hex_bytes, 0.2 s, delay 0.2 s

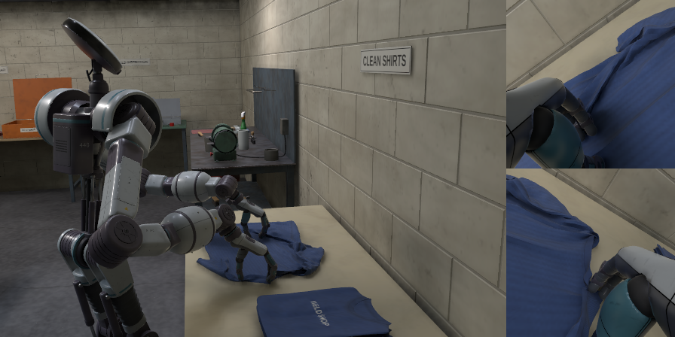R -15 751 1616, -1 100 0, 100 1 -8, 80, tips 21 8 153, 30 108 155, 6 108 155. L -13 753 2042, 0 100 0, -99 0 -13, 32, tips 22 -32 153, 29 -84 155, 6 -86 154. Base. Camera 774, -1 22 98, 100 3 0

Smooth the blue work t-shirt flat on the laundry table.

74582D8018008008005378127FF800800800800800800800800800800800800800B9A800800800800800800800800800800800800
